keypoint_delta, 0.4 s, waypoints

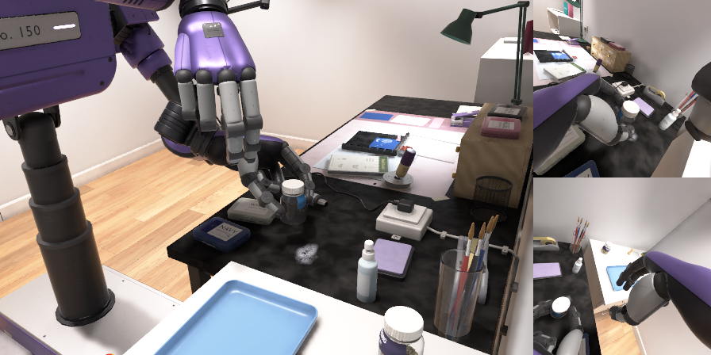R -72 276 762, -1 100 -2, 25 -2 -97, 66, tips 26 36 217, 42 128 219, 11 129 220, -17 70 116, -37 69 104. L 29 464 863, 43 62 -65, -83 0 -56, 49, tips 28 -44 218, 41 -120 219, 11 -118 219, -17 -75 98, -39 -74 89. Camera 575, -2 42 91, 100 5 0

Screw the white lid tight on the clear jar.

R490493457490499498510500505t500500500i500500500m500500500r500500499l500500500 L571518486555499526514498529t501474493i499512497m499513495r500499500l501500500
